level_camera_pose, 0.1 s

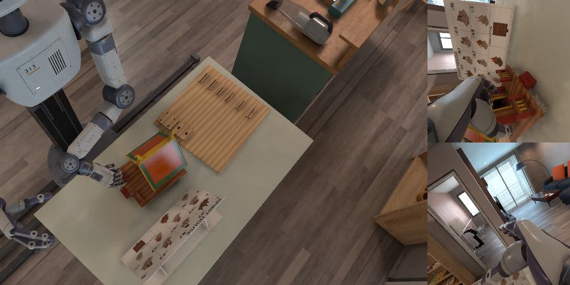R -298 963 160, 94 30 18, 23 -14 -96, 96, tips 15 -12 123, 21 106 124, 4 106 125, -13 107 122, -28 104 102. L -205 1462 425, 54 70 47, -66 0 75, 51, tips 15 -2 125, 15 -91 125, 6 -44 74, -10 -40 66, -21 -40 59. Base. Camera 1581, 12 92 37, 99 -13 0
R426741290594530518523486404096t500500500i500500500m500500500r500500500l500500500 L449865356554570547434500575051t500500500i500500500m500500500r500500500l500500500 B500500500

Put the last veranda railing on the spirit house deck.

L452858357554570547434500575050l500501501
